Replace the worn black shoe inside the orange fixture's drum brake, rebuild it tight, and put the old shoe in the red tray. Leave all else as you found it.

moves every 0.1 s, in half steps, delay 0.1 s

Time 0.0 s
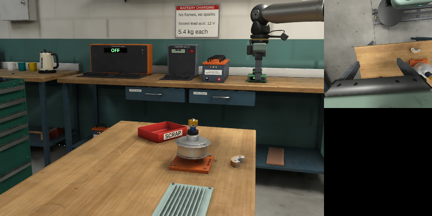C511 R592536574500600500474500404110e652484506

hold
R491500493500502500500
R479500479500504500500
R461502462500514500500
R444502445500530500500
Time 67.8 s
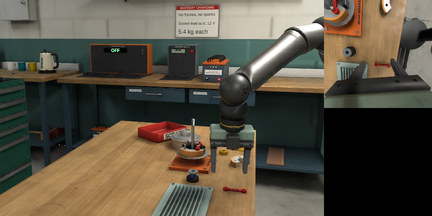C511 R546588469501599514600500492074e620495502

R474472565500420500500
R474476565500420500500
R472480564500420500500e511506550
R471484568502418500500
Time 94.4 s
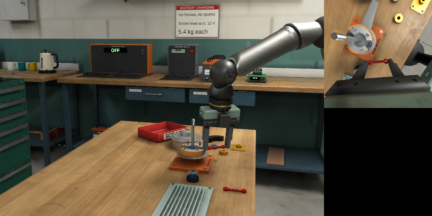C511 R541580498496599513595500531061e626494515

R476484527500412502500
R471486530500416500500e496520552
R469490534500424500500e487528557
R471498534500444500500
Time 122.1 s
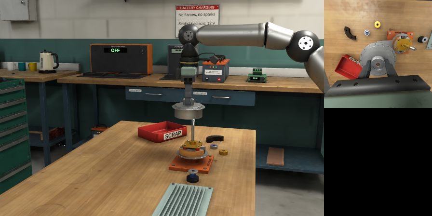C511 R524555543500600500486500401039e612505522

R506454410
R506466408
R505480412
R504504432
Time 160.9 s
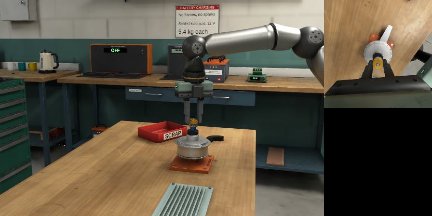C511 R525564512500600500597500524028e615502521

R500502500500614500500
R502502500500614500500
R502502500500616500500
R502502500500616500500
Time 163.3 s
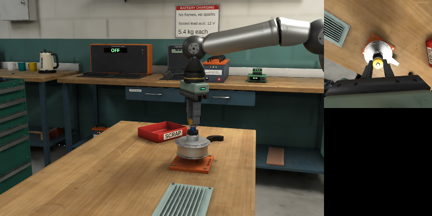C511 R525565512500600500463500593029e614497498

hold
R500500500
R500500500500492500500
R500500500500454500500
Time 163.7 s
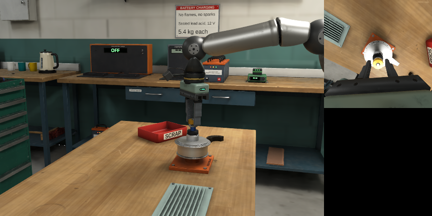C511 R525565512500600500462500592040e614497498

R500500500500414500500
R500500500500394500500
R500500500500388500500
R500500500500386500500
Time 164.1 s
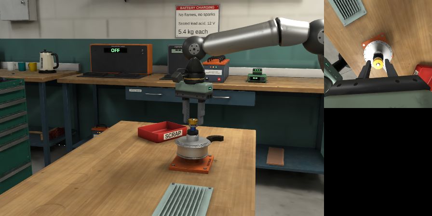C511 R525565512500600500413500550040e615497500

R500498500500384500500
R500500500500384500500
R500500500500386500500
R500500500500386500500
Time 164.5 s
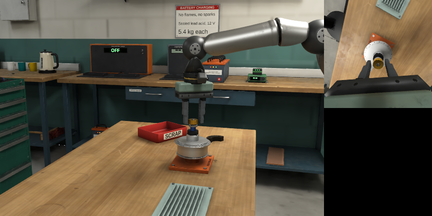C511 R525565512500600500403500475040e615497503

R500500500500384500500
R500500500500384500500e500506526
R500500500500386498500
R500500502500386500500
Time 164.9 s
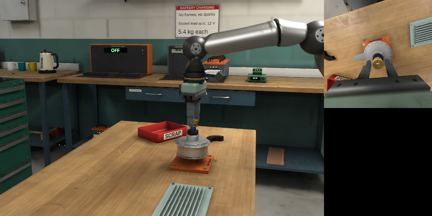C511 R525565512500600500468500405040e616498508

R500500498500384500500
R500500500502384500500
R500500500500386500500
R500500500500386500500
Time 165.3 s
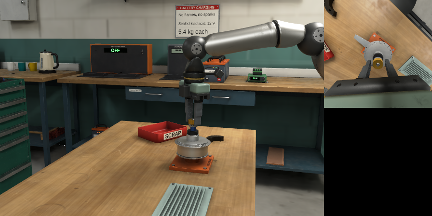C511 R525565512500600500553500415040e616499512

R500500500500384500500
R500500500500386500500e498508528
R500500500500386500500
R500500500500386500500
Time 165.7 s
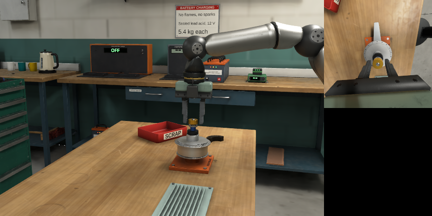C511 R525565512500600500599500488040e616500518

R500500500500386500500
R500500502500388500500
R500500500500400500500
R500500500500440500500
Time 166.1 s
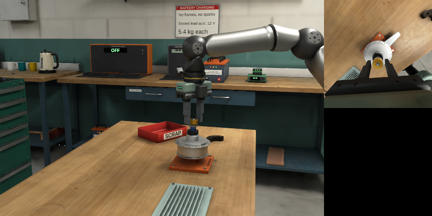C511 R525565512500600500574500567040e615503523

R500500500500480500460
hold
hold
hold
R500500500500508500500
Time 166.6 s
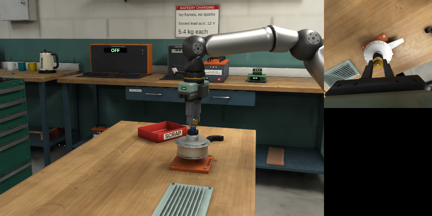C511 R525565512500600500561500579028e615504525

R500500500500544500500
R500502500500586500500e502492486
R500502500500608500500
R500502500500612500500
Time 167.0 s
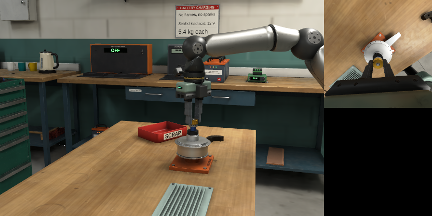C511 R525565512500600500584500554028e615503523

R500502500500614500500
R500502500500616500500
R502502500500616500500
R502502500500614500500
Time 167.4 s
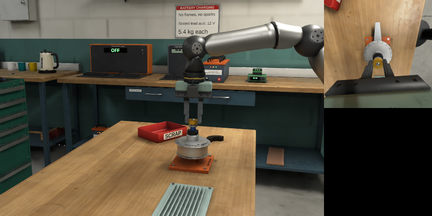C511 R525565512500600500595500469028e616500517

R502502500500614500500
R502502500500614500500
R502502500500616500500
R502502500500616500500e500498486
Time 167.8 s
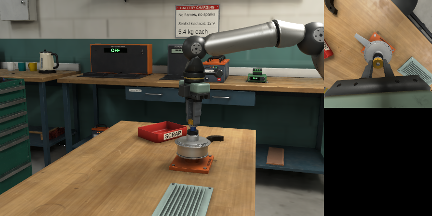C511 R525565512500600500537500407028e616498511

R502502500500616500500
R502502500500614500500
R502502500500614500500
R502502500500616500500
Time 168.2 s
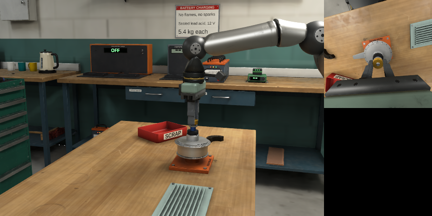C511 R525565512500600500452500413028e615498508

R502502500500616500500
R502502500500616500500
R502502500500614500500
R502502500500614500500
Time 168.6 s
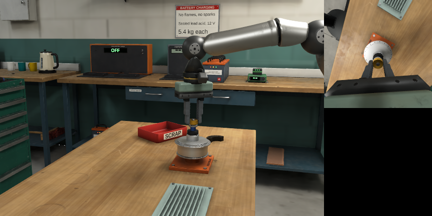C511 R525565512500600500402500482028e615498503

R500502500500616500500
R500502500500614500500
R500504500500612500500
R500504500500602500500
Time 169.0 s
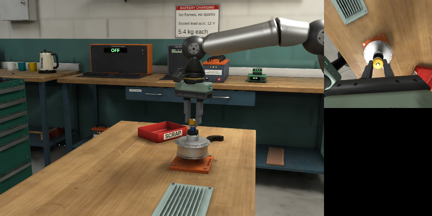C511 R525565512500600500424500565028e614498499

R500502500500560500500
R500502500500520500500
hold
hold
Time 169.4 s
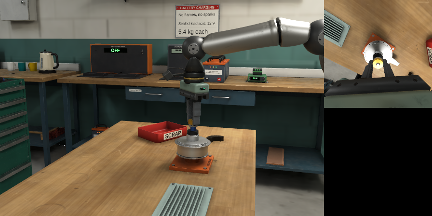C511 R525565512500600500463500593028e614498497

R500502500500500500512
hold
R500502500500492500500
R500500500500454502500e504498515
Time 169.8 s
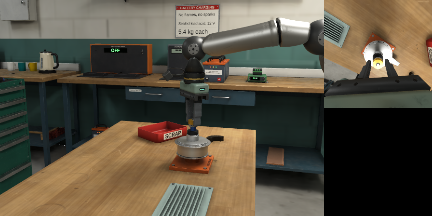C511 R525565512500600500463500593040e614498497

R500500500500412500500
R500498500500394500500
R498500498500388500500
R500500500500384500500
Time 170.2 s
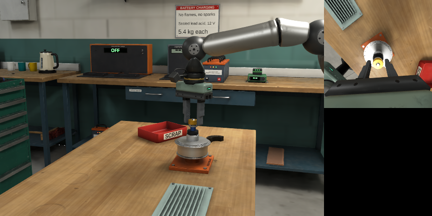C511 R525565512500600500426500567040e614497500

R500500500500384500500
R500500500500386500500
R500500500500386500500
R500500500500384500500
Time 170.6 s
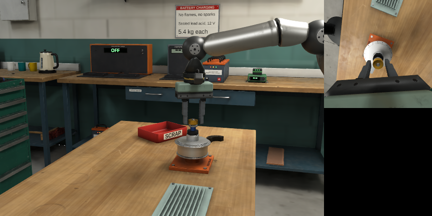C511 R525565512500600500401500486040e615498503

R500500500500384500500
R500500500500386500500e500502524
R500500500500386498500
R502500502500384500500
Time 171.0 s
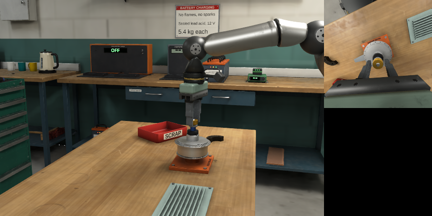C511 R525565512500600500458500409040e616498508

R500500500500384500500
R500500500500386500500
R500500500500386500500
R500500500500384500500
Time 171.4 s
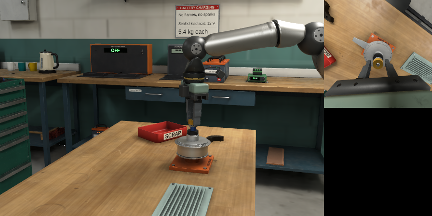C511 R525565512500600500534500406040e616499512

R500500500500384500500e498510528
R500500500500386500500
R500498500500386500500
R500500498500384500500
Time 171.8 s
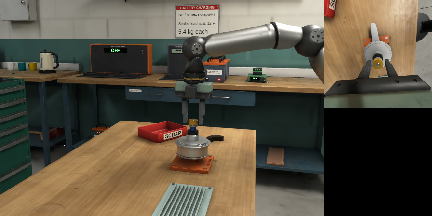C511 R525565512500600500597500477040e616501518

R500502500500386500500
R500500500500390500500
R500500500500400500500
R500500502500440500500
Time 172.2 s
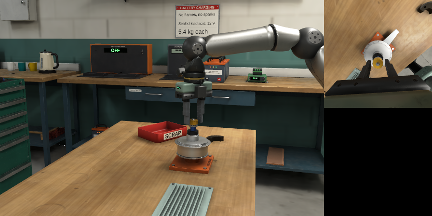C511 R525565512500600500586500551040e615503523

R500500500500480500460
hold
hold
hold
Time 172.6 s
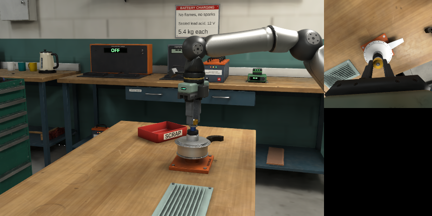C511 R525565512500600500561500579028e615504524

R500500500500508500500
R500500500500544500500e503496496
R500500500500586500500
R500500500500608500500
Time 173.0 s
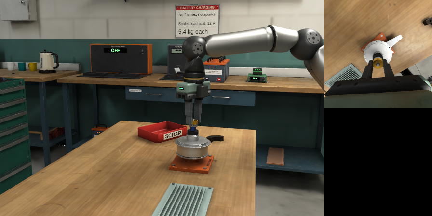C511 R525565512500600500578500562028e615503524

R500500500500614500500
R500502500500614500500
R500502500500614500500
R502502500500616500500
